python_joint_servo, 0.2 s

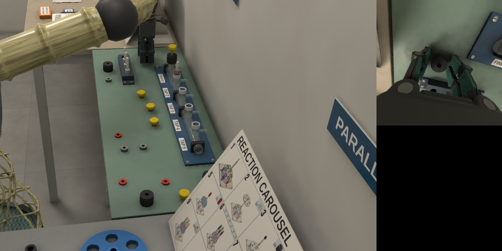R joints 108 -12 74 77 -67 -75 76, 630 385 25, 0 0 -100, 14 -99 0, 48. Torso joints 472. Camera 616 -1268 881, 9 81 -58, 100 -7 7
arm.servo_j([1.889, -0.216, 1.285, 1.350, -1.178, -1.313, 1.328])
arm.gripper.move(0.048)
torso.move(0.472)

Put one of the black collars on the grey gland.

arm.servo_j([1.889, -0.215, 1.285, 1.352, -1.177, -1.312, 1.330])
arm.gripper.move(0.026)
